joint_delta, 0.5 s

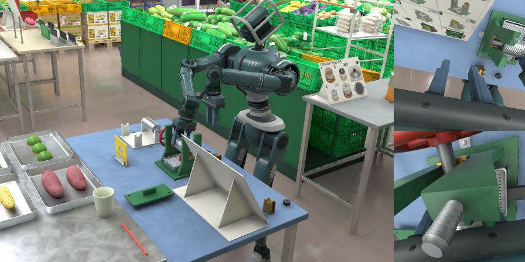R joints 90 -6 -110 57 -94 69 160, 563 61 967, 26 -5 -97, -97 4 -26, 56. L joints 105 41 -94 70 -81 100 27, 555 293 1163, 0 1 -100, -5 -100 -1, 31. Torso joints 480. Base. Camera 1633 1635 1861, -55 -74 -40, -81 59 3

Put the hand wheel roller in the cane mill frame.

R494500496500494495504490 L500501500502500500501500 B500500500
